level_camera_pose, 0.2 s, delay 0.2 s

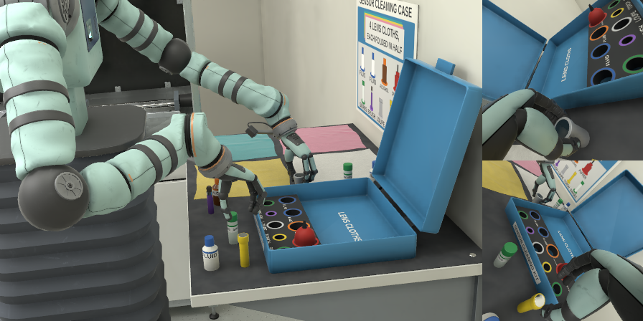R -31 473 1018, -1 100 0, 86 0 51, 40, tips 13 13 105, 18 65 105, 4 66 105. L 110 548 1346, -1 100 0, -72 0 70, 21, tips 13 -22 104, 17 -55 105, 3 -55 105. Base. Camera 591, -2 34 94, 100 7 0
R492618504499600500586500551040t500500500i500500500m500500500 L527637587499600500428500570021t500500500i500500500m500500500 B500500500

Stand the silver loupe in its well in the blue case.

L527636586499600500428500570006t501490498i500508497m500505499
